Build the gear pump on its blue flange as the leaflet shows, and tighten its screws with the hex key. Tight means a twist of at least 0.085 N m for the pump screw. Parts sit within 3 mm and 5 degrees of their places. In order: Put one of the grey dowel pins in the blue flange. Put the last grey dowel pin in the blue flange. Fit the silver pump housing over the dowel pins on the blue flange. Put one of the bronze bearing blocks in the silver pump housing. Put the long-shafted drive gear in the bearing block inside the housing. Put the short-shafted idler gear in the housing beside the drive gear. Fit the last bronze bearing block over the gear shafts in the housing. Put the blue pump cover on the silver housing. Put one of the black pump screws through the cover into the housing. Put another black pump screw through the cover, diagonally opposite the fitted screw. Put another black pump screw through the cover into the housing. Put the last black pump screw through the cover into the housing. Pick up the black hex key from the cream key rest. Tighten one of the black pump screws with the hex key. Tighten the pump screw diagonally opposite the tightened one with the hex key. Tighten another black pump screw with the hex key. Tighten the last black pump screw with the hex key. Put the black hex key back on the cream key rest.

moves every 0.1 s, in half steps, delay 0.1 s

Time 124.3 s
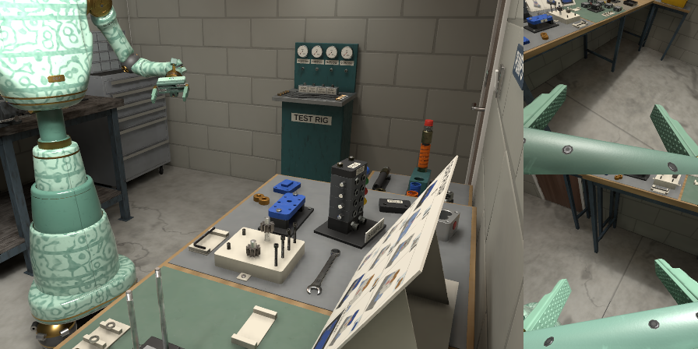C520 R305576543583555498514476404110e205542592 L410575653501541409400506502110e351549746

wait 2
L501500496501500496500
L504502489503502492500
L508504484506504489500e515500493
L512506479508504484500e521498494
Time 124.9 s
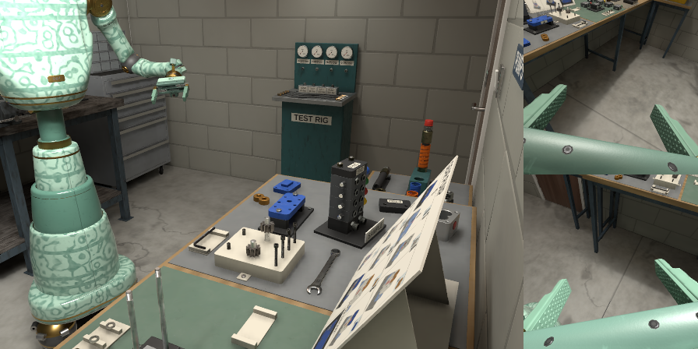C520 R305576543583555498514476404110e205542592 L411575651501543410401511504110e353549745

L514506471508504477500e523500489
L516506465510506472500e526500486
L522504461512508466500e534500482
L526502456514510460500e536498481
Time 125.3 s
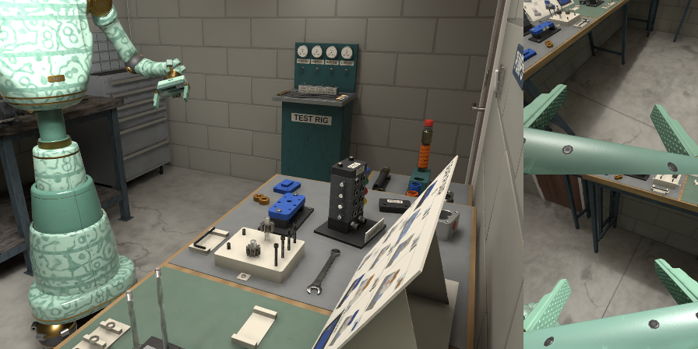C520 R305576543583555498514476404110e205542592 L414577645506548412404528509110e357549743

L528496450514510454500e539496477
L530490449514512448500e543492479
L533484448511514443500e546490478
L535474442512516434500e549486474
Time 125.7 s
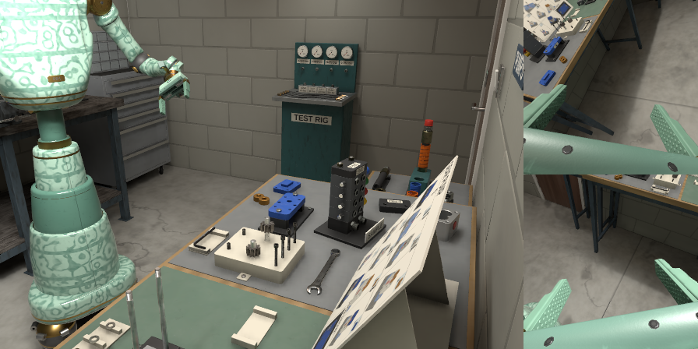C520 R305577543583555498514476404110e205543592 L421576634517552416422559521110e366549738

L533464439512520428500e550484472
L531454439511522424500e551480473
L526444437511524419500e553474476
L516434436509528412500e555470476
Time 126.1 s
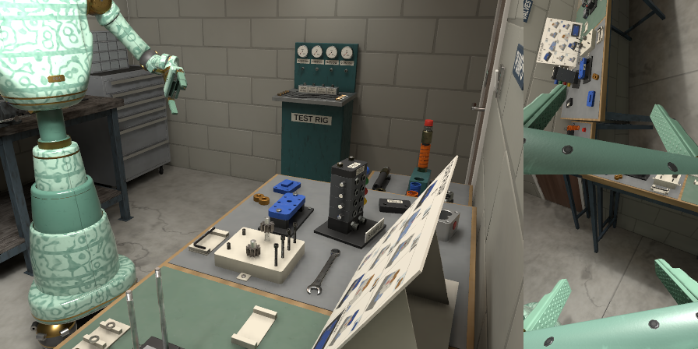C520 R305577543583555498514476404110e205543592 L428567620531545416469588536110e377545732

L505430436508532408500e552466478
L492428438508536403500e551462479
L479428444508538403500e550456483
L464438452508542401500e547454486
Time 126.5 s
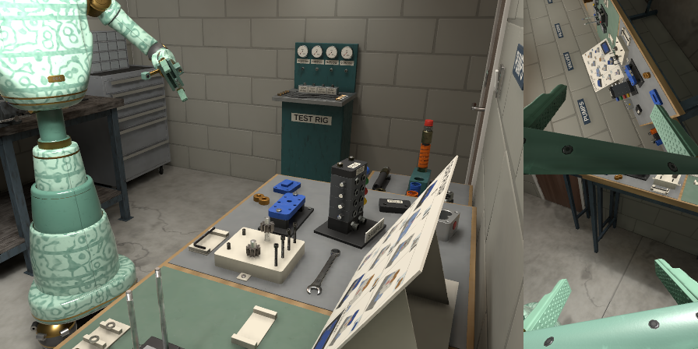C520 R305577543583555498514476404110e205543592 L428552606535525410543582539110e388538727

L450450460509546399500e544450490
L443466470512550403500e541448493
L438486483514552403500e537446496
L439506498516552402500
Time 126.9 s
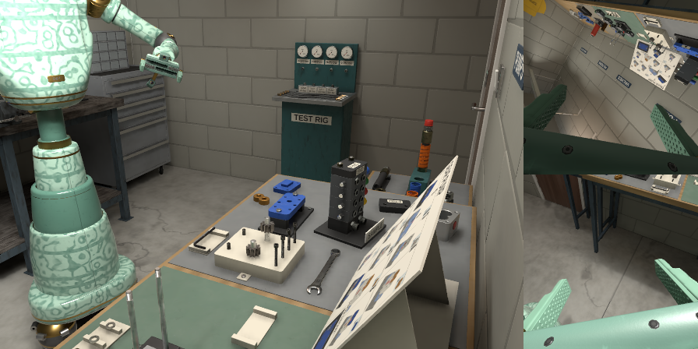C520 R305577543583555498514476404110e205542592 L417543599514512402595524517110e398527724

L442528514522554404500
L453542526523554408500
L466552537524554411500e520452503
L479556544525552414500e517454506
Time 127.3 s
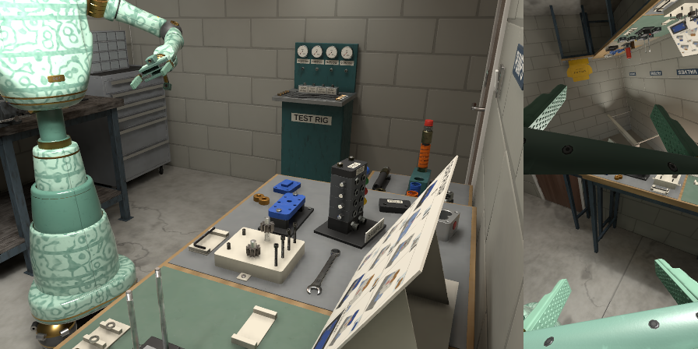C520 R305577543583555498514476404110e205542592 L405550602488527404586455476110e404515724

L495558547525550414500e516456501
L509552547524548417500e513462500
L524548548523548419500e511462499
L535540546523546421500e510466495
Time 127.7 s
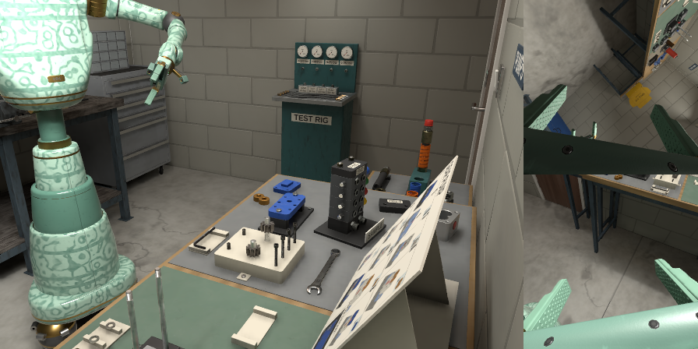C520 R305576543583555498514476404110e205543592 L405562613480554418528423442110e408506725

L545532543521542425500e509466499
L552526541520540429500
L555518536520536435500
L558510535521532438500
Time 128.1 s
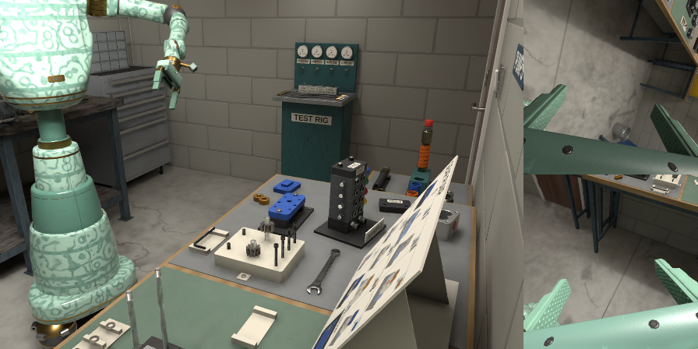C520 R305577543583555498514476404110e205543592 L416569622492574433466435433110e409499725

L559504533519528443500e505472498
L557500530519526450500
L554494527517524455500
L549492523516520459500
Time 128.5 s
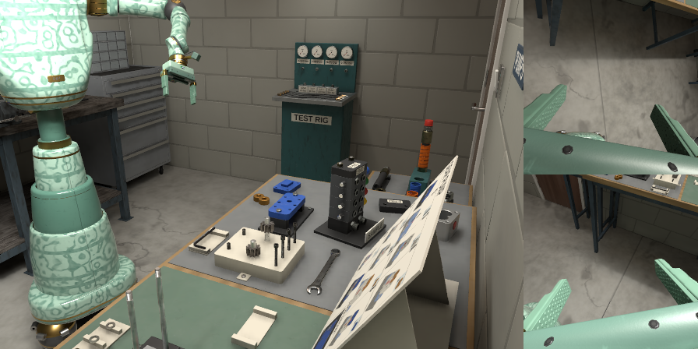C520 R305577543583555498514476404110e205542592 L429569629512582443430467437110e410494725

L544490519514516465500
L538490517512514470500e502482501
L531492515510510476500
L522492510508506484500
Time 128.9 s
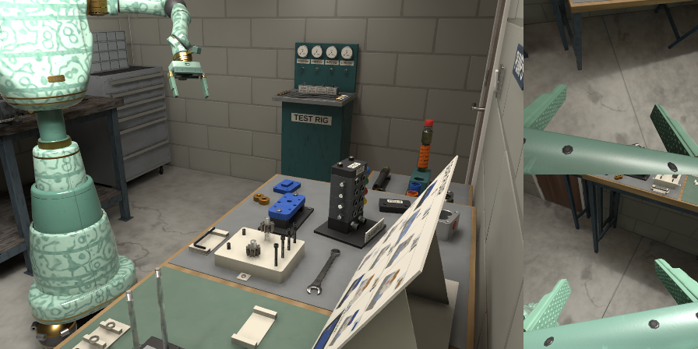C520 R305577543583555498514476404110e205543592 L438567633526582449417492445110e411491725

L515494507506504489500
L508496503502502494500
L502498501
L500500500500500500500
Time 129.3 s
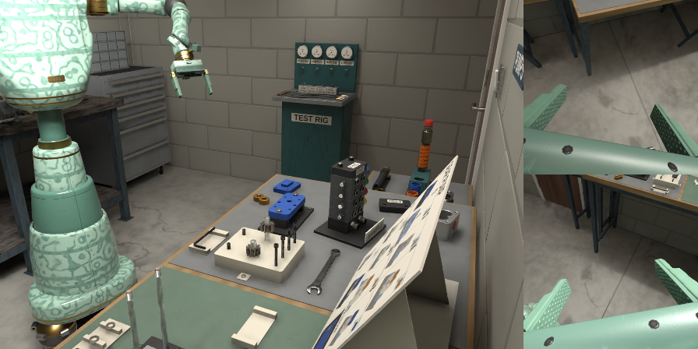C520 R305577543583555498514476404110e205543592 L441566634530582451415500447110e411490725

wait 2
R525502513486486497460
R554504529470472494460
R573504540459462490460
R585502548451454488463e559536505
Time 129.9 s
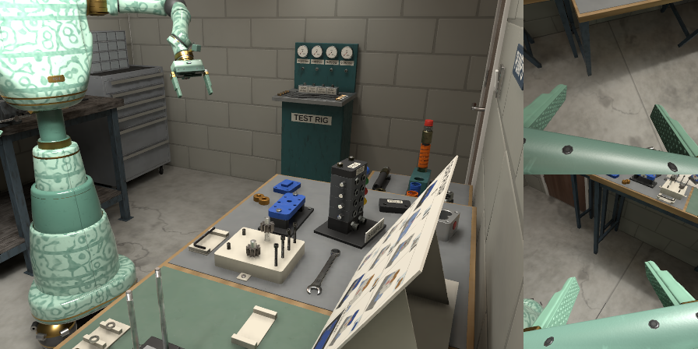C520 R312577547585553502526461411062e211547592 L441567634530582451415500447110e411490725

R596500558442448484500e571540507
R603496569433444479500e576536507
R599494574429442478500e574530506
R596490577427442477500e575524504
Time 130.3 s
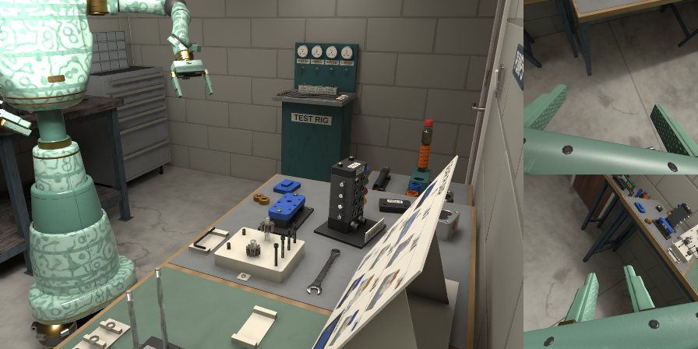C520 R331577558588546512545429446035e223553593 L441567634530582451415500447110e411490725

R588490576427446477500e568520504
R583488579426446475500e566514505
R575486578427446473500e562510504
R567488578427446471500e559508505
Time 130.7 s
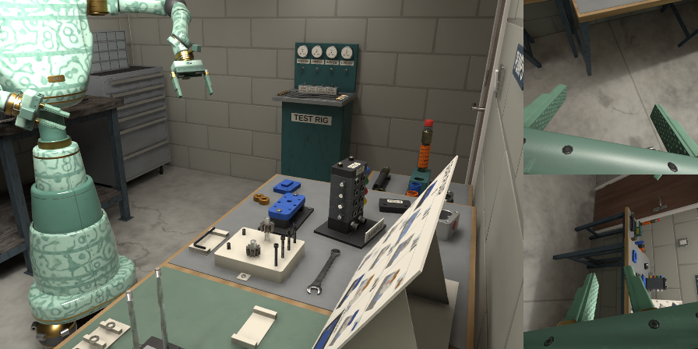C520 R351575575588541525539409512035e239558594 L441567634530582451415500447110e411490725

R558490577427448471500
R553492575428450469500
R545494572426448469500
R538498568426448469500
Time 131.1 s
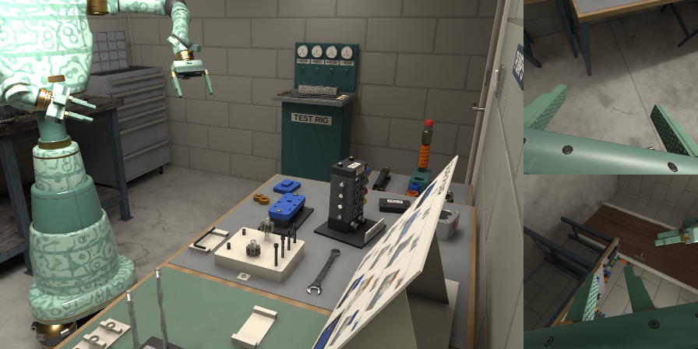C520 R365573592584539537504427569035e251559595 L441567634530582451415500447110e411490725

R531500565429450467500e537498504
R526506562427450465500e534498505
R521508556427448465500e530496498
R516512548429450465500e527494494
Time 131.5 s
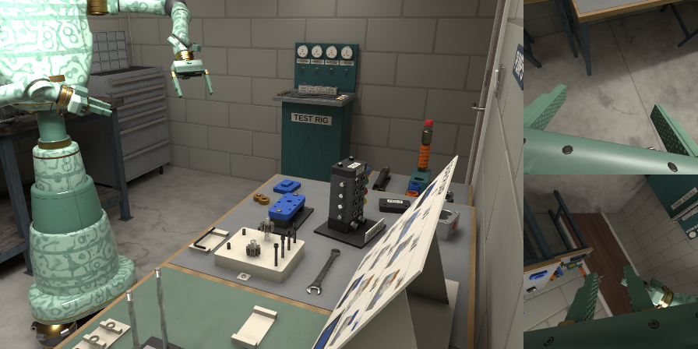C520 R373574606578543546459478589035e259558595 L441567634530582451415500447110e411490725

R512514540429450465500e524492491
R507518534429448465500e523492489
R502520526431446466500e519492487
R499524521429446465500e516490484
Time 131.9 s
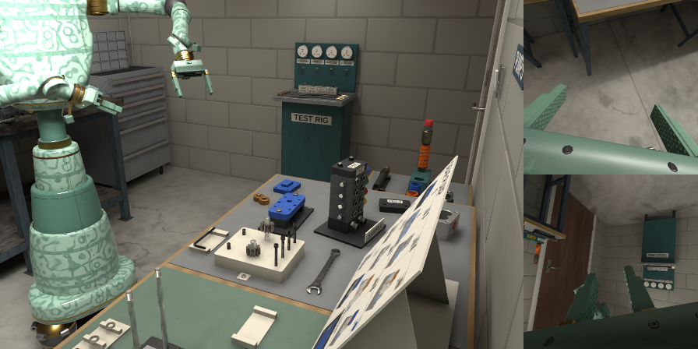C520 R376577616571550550431536563035e265557593 L441567634530582451415500447110e411490725

R498528512429446465500e513488481
R496528501431446466500e512488479
R492530491433444469500e510488476
R493530483431442468500
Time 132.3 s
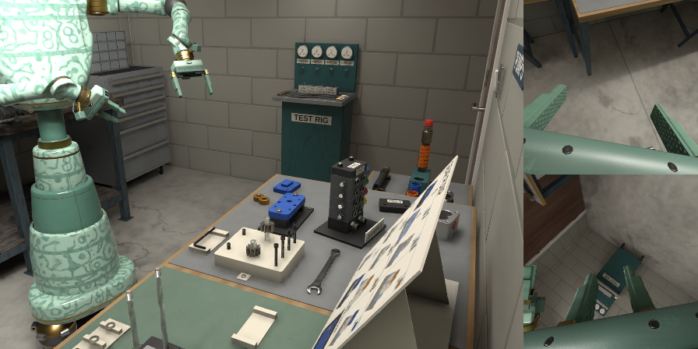C520 R376583618564559549431573502035e268554589 L441567634530582451415500447110e411490725

R492528474433442469500
R491528463432442470500
R491526453433440473500
R491524444432440475500
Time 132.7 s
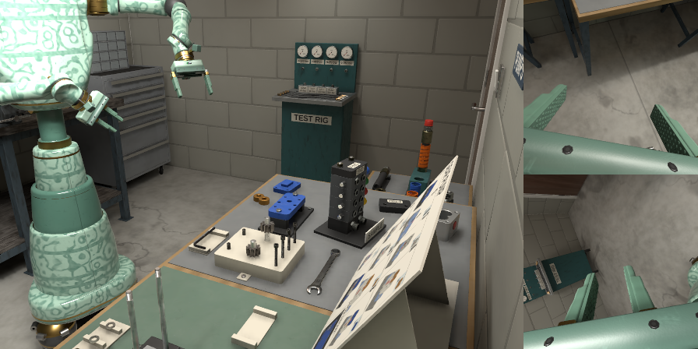C520 R374590612558570541468566433035e270549581 L441567634530582451415500447110e411490725

R492520438436442478500
R492514438441446482500e501480471
R493508441448452485500e500482477
R493506445455458489500e501478473
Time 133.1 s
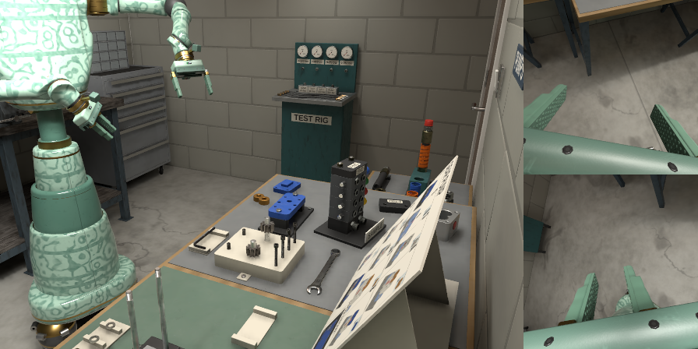C520 R372594600554578531506533406035e270546575 L441567634530582451415500447110e411490725

R496502456465468492500e509458455
R500498464473474493500e524416424
R498498468480480495500e532402424
R496500475490490499500e518440460
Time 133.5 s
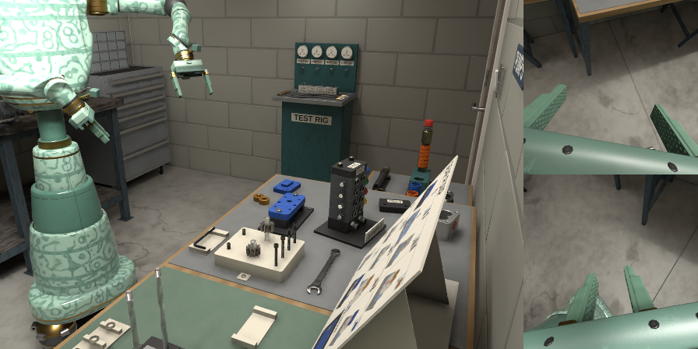C520 R372595589553582522535503406035e275530561 L441567634530582451415500447110e411490725

Re506480489
R497498503500500500500
hold
hold
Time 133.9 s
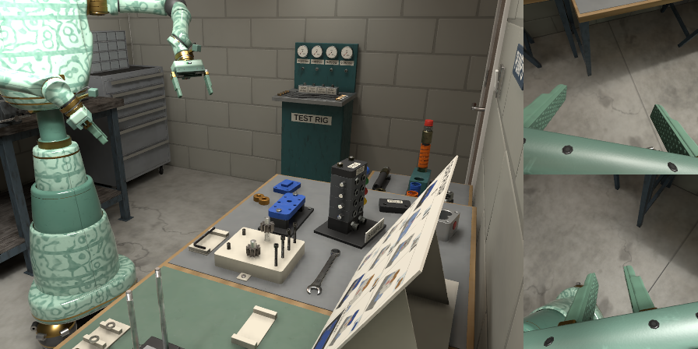C520 R371595587553582521537500407035e275527559 L441567634530582451415500447110e411490725

hold
R500500500 B501500500
B502501500
B503501499
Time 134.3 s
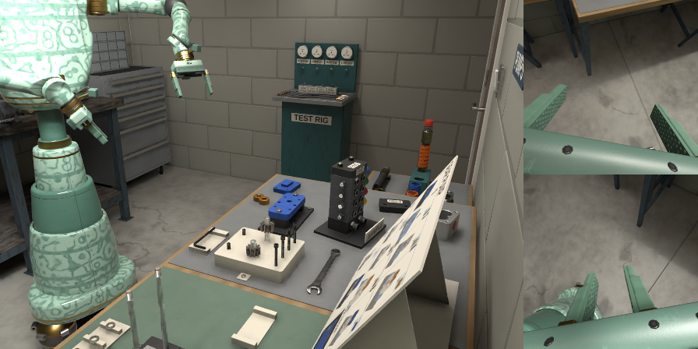C520 R371595587553582521537500407035e275527559 L441567634530582451415500447110e411490725

B505502498
B506502498
B507502499
B508503498
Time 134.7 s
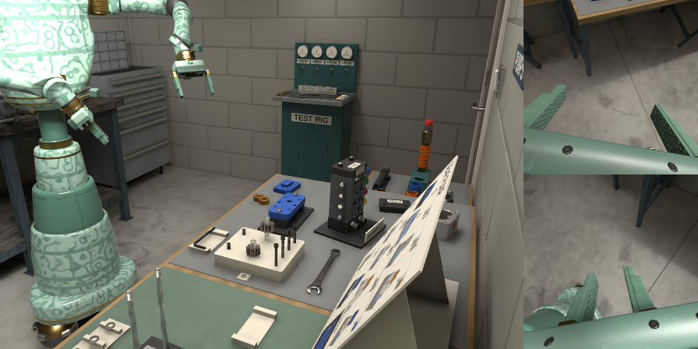C520 R373595586553582521537500407035e277527559 L443567632530582451415500447110e413490723

B509504498
B511504497
B512504497
B513504497
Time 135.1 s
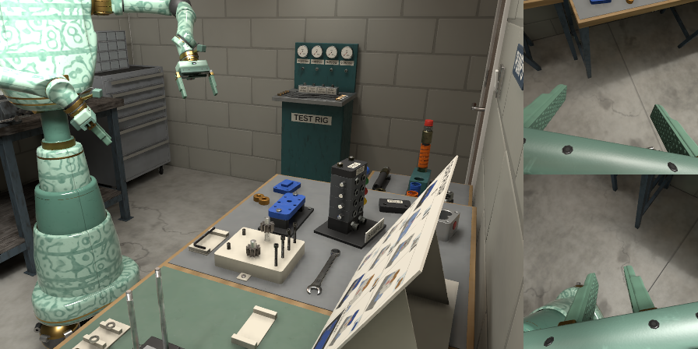C520 R376595583553582521536500407035e281527556 L447567629530582451415500448110e419490720

B514504497
B515505496
B516506496
B517506496
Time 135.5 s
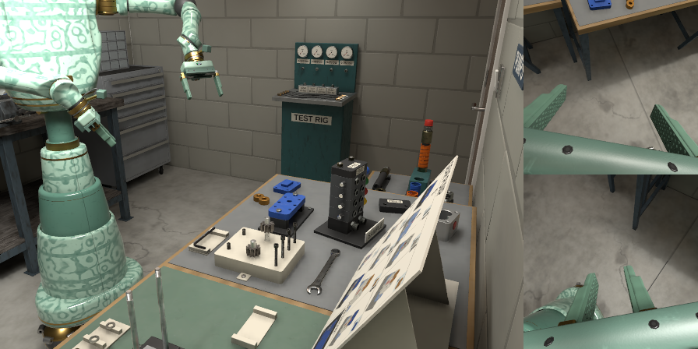C520 R381595580553582520535500406035e284527554 L452567625529582450414500449110e423490716

B518506496
B519507495
B520507495
B521507495
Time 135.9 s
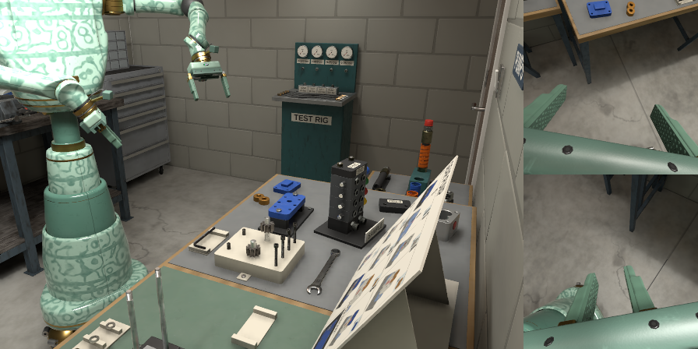C520 R387595575553582520534500406035e290527551 L459567619529582450413500450110e432490711

B522507495
B522508494
B524508494
B524508494
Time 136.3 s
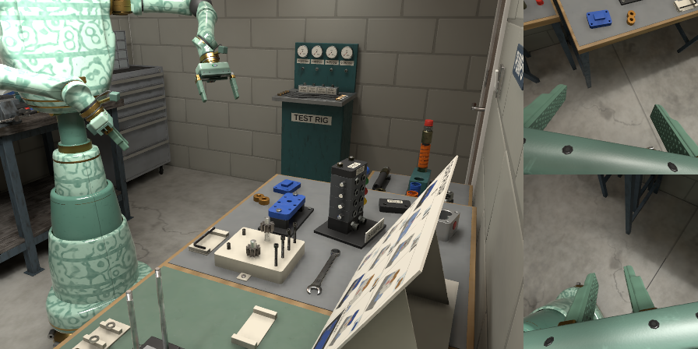C520 R396595568554582518532500405035e299527545 L468567611528582449412500452110e444490702

B525509494
B526509494
L499498502 B527509493
B527509493
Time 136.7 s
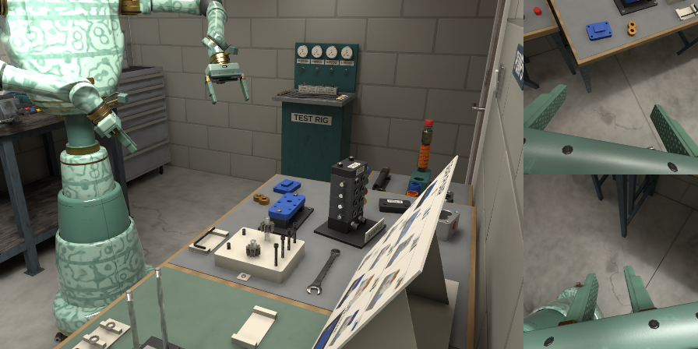C520 R404595561554582517531500405035e308527539 L477567603527582449412500453110e455490694

B528510493
B528510493
B528510493
B529510493
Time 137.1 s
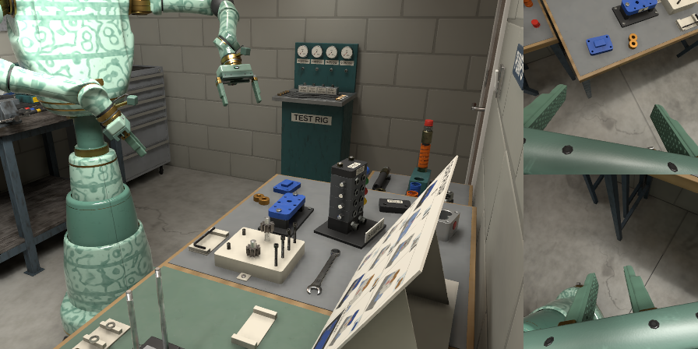C520 R413595553554582516529500404035e314527535 L486567594526582448411500455110e465490687

B529510493
B530510493
B530510493
B531510492
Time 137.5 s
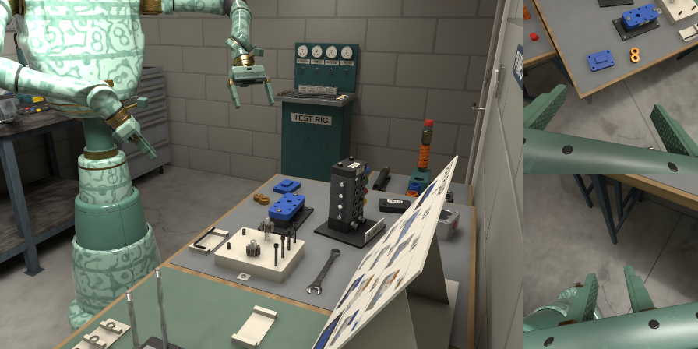C520 R423595544555582515526500404035e326527526 L498567582524582448410500457110e480490675

B531510492
B531511492
B531511493
B531511493
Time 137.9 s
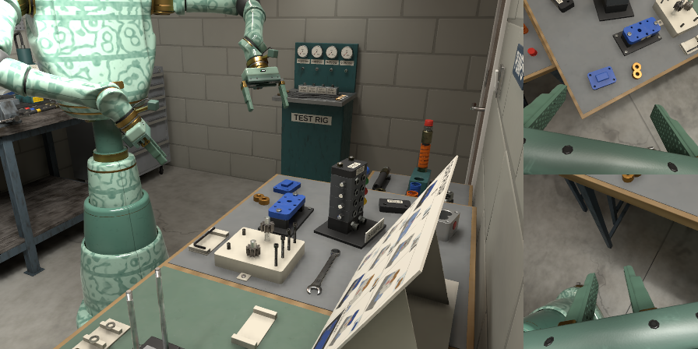C520 R433595534555582514524500403035e336527519 L509566571523582447409500459110e493490664

B531510492
B531510492
B531511492
B531511493
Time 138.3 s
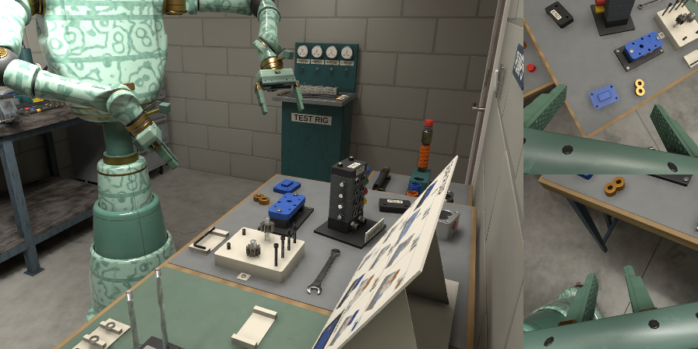C520 R443595524555582513522500402035e345527512 L519566559522582447408500461110e506490652

B530510493
B530510493
B530510492
B530510492
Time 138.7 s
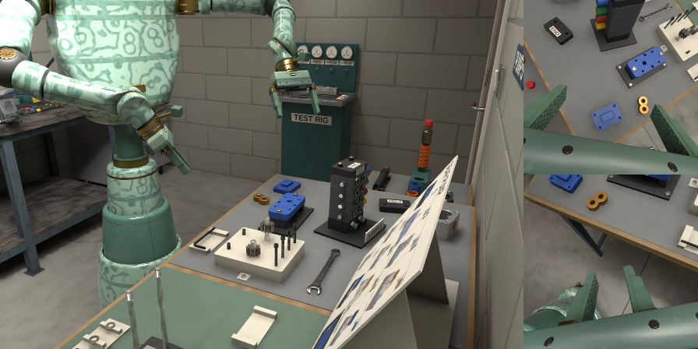C520 R451595516556582511520500402035e352527506 L529567549521582446407500463110e515490644

B529510493
B529510493
B529510493
B528510493
